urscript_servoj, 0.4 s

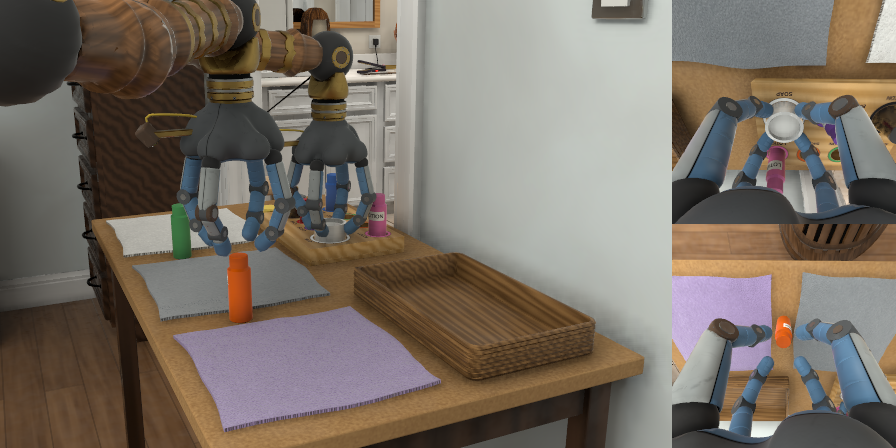R joints 81 53 -117 128 45 -95 9, 437 -260 122, 0 0 -100, 70 71 0, 54, tips 0 -37 179, 37 0 179, 0 37 179, -37 0 179. L joints -67 52 86 75 -52 -84 -53, 670 -46 59, 0 0 -100, -71 70 0, 50, tips 0 35 178, 34 0 178, 0 -35 179, -36 0 179. Torso joints 507. Base. Camera 161 -1192 408, 40 88 -27, 91 -42 0
servoj([1.4184, 0.9259, -2.0492, 2.2420, 0.7885, -1.6557, 0.1613]) # right
rq_move(185) # right
set_thumb([0.000, -0.037, 0.179]) # right
set_index([0.037, 0.000, 0.179]) # right
set_middle([0.000, 0.037, 0.179]) # right
set_ring([-0.037, 0.000, 0.179]) # right
servoj([-1.1655, 0.9130, 1.4993, 1.3009, -0.9116, -1.4586, -0.9295]) # left
rq_move(189) # left
set_thumb([0.000, 0.035, 0.178]) # left
set_index([0.034, 0.000, 0.178]) # left
set_middle([0.000, -0.035, 0.179]) # left
set_ring([-0.036, 0.000, 0.179]) # left
set_torso([0.507])
set_base([0.000, 0.000, 0.0000])

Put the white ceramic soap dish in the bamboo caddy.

servoj([-1.1608, 0.9042, 1.4999, 1.2838, -0.9040, -1.4450, -0.9220]) # left
rq_move(209) # left
set_thumb([0.000, 0.025, 0.174]) # left
set_index([0.017, -0.002, 0.171]) # left
set_middle([-0.001, -0.016, 0.171]) # left
set_ring([-0.017, -0.003, 0.171]) # left
set_base([0.000, 0.000, -0.0004])
